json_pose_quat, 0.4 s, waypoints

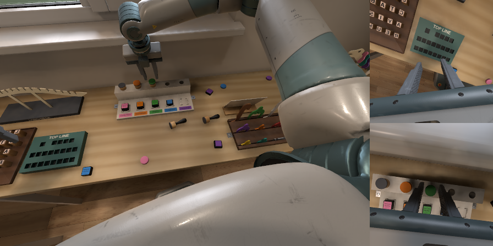R 658 -62 116, 29 -7 -95, -21 -98 1, 39. L 444 401 186, 0 -1 -100, 30 -95 1, 50. Base. Camera 119 -23 548, 49 -19 -85, -35 -94 0
{"right": {"position": [0.658, -0.062, 0.116], "rotation": [0.019, 0.983, -0.103, 0.151], "gripper": 0.039}, "left": {"position": [0.444, 0.401, 0.186], "rotation": [0.004, 0.988, 0.152, 0.001], "gripper": 0.050}, "base": [0.000, 0.000, 0.000]}

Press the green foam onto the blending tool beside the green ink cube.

{"right": {"position": [0.658, -0.063, 0.111], "rotation": [0.020, 0.983, -0.103, 0.150], "gripper": 0.008}, "left": {"rotation": [0.003, 0.988, 0.152, 0.001]}}
